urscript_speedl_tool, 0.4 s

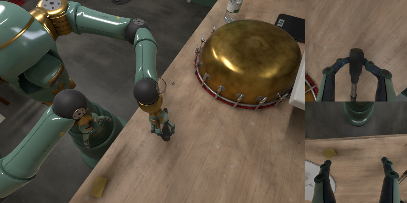R -194 481 173, 0 100 0, 53 0 85, 83, tips 0 -50 96, 0 49 97. L 6 523 177, 27 89 -36, -96 26 -8, 16, tips 0 13 95, 0 -14 96. Camera 648, -6 87 49, 100 7 0

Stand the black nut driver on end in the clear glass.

speedl(in_tool([0.000, 0.001, 0.000, 0.00, 0.00, 0.00]), a=5) # right
rq_move(0) # right
set_thumb([0.000, 0.000, 0.000]) # right
set_index([0.000, 0.000, 0.000]) # right
speedl(in_tool([-0.085, -0.035, -0.181, -0.03, 0.66, -0.28]), a=5) # left
rq_move(251) # left
set_thumb([0.000, 0.000, 0.000]) # left
set_index([0.000, 0.000, 0.000]) # left
